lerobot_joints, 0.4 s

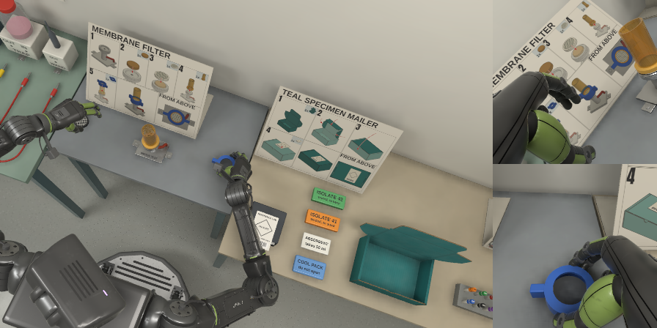R joints 37 41 -41 98 34 -58 73, 582 -192 24, 18 48 -86, 93 -37 -1, 62, tips 15 5 125, 24 83 126, 6 83 125, -10 40 63, -21 39 57. L joints 43 71 -40 114 73 -41 7, 516 264 159, 32 -19 -93, -80 47 -37, 59, tips 15 -10 125, 24 -84 126, 7 -84 125, -10 -40 66, -21 -39 59. Torso joints 375. Base. Camera 89 -236 1453, 34 -1 -94, 31 -94 13
{"right_j1.pos": 36.7, "right_j2.pos": 41.2, "right_j3.pos": -41.3, "right_j4.pos": 97.9, "right_j5.pos": 33.7, "right_j6.pos": -58.1, "right_j7.pos": 72.7, "right_grip.pos": 65, "right_thumb_x.pos": 15.1, "right_thumb_y.pos": 5.5, "right_thumb_z.pos": 124.6, "right_index_x.pos": 23.7, "right_index_y.pos": 82.6, "right_index_z.pos": 125.6, "right_middle_x.pos": 6.4, "right_middle_y.pos": 82.9, "right_middle_z.pos": 125.4, "right_ring_x.pos": -9.8, "right_ring_y.pos": 40.2, "right_ring_z.pos": 63.4, "right_little_x.pos": -20.9, "right_little_y.pos": 39.0, "right_little_z.pos": 57.2, "left_j1.pos": 42.7, "left_j2.pos": 71.0, "left_j3.pos": -40.0, "left_j4.pos": 113.7, "left_j5.pos": 72.8, "left_j6.pos": -40.8, "left_j7.pos": 7.5, "left_grip.pos": 61, "left_thumb_x.pos": 14.8, "left_thumb_y.pos": -9.7, "left_thumb_z.pos": 124.6, "left_index_x.pos": 23.9, "left_index_y.pos": -83.5, "left_index_z.pos": 125.5, "left_middle_x.pos": 6.7, "left_middle_y.pos": -83.8, "left_middle_z.pos": 125.3, "left_ring_x.pos": -9.8, "left_ring_y.pos": -40.1, "left_ring_z.pos": 65.9, "left_little_x.pos": -21.5, "left_little_y.pos": -38.9, "left_little_z.pos": 59.1, "t1.pos": 375.0, "forward.pos": 0.0, "left.pos": 0.0, "turn_left.pos": 0.0}

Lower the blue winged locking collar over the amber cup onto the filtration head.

{"right_j1.pos": 41.8, "right_j2.pos": 42.3, "right_j3.pos": -40.0, "right_j4.pos": 101.6, "right_j5.pos": 37.7, "right_j6.pos": -65.3, "right_j7.pos": 72.8, "right_grip.pos": 49, "right_thumb_x.pos": 16.1, "right_thumb_y.pos": 19.0, "right_thumb_z.pos": 124.5, "right_index_x.pos": 23.5, "right_index_y.pos": 76.2, "right_index_z.pos": 125.5, "right_middle_x.pos": 6.3, "right_middle_y.pos": 75.0, "right_middle_z.pos": 124.4, "right_ring_x.pos": -9.7, "right_ring_y.pos": 40.1, "right_ring_z.pos": 58.6, "right_little_x.pos": -20.3, "right_little_y.pos": 39.0, "right_little_z.pos": 54.2, "left_j1.pos": 42.7, "left_j2.pos": 71.0, "left_j3.pos": -40.0, "left_j4.pos": 113.7, "left_j5.pos": 72.8, "left_j6.pos": -40.8, "left_j7.pos": 7.5, "left_grip.pos": 62, "left_thumb_x.pos": 14.8, "left_thumb_y.pos": -9.8, "left_thumb_z.pos": 124.6, "left_index_x.pos": 23.9, "left_index_y.pos": -84.0, "left_index_z.pos": 125.5, "left_middle_x.pos": 6.6, "left_middle_y.pos": -83.8, "left_middle_z.pos": 125.2, "left_ring_x.pos": -9.8, "left_ring_y.pos": -40.1, "left_ring_z.pos": 66.1, "left_little_x.pos": -20.8, "left_little_y.pos": -38.7, "left_little_z.pos": 58.4, "t1.pos": 374.9, "forward.pos": 0.1, "left.pos": 0.1, "turn_left.pos": 0.0}
